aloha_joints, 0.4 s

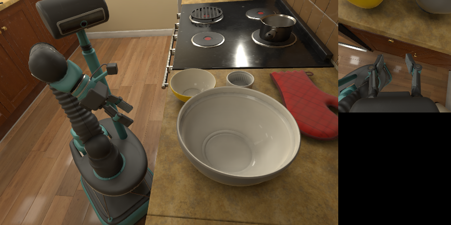R joints 4 -31 103 31 83 116, 329 101 963, 41 48 -78, 86 -48 15, 56. Torso joints 150. Camera 746 -34 1383, -58 39 -72, 63 77 -9
[0.066, -0.535, 1.794, 0.536, 1.454, 2.020, 0.58, 0.150]

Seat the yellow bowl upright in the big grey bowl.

[-0.402, -0.484, 1.674, 0.290, 1.406, 2.317, 0.47, 0.150]
